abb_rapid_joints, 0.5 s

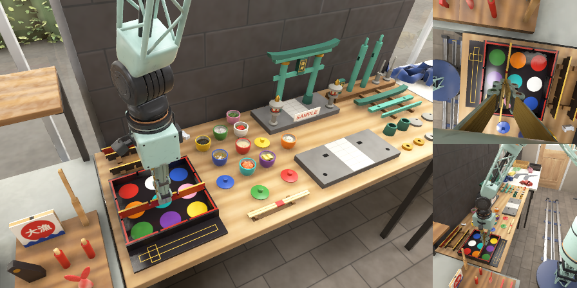R joints 72 48 107 -1 25 -72, 261 -718 873, 0 -1 -100, 0 -100 1, 4. Torso joints 188. Base. Camera 349 -229 1468, -33 -68 -66, -90 43 1
MoveAbsJ [72.1,47.9,107.1,-0.7,24.7,-71.6], vmax, fine, tool0;
g_MoveTo 3.6;
Set_torso [187.6];
Set_base [0.0,0.0,0.0];

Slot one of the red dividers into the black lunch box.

MoveAbsJ [72.1,48.3,106.8,-0.4,24.8,-71.9], vmax, fine, tool0;
g_MoveTo 0.0;
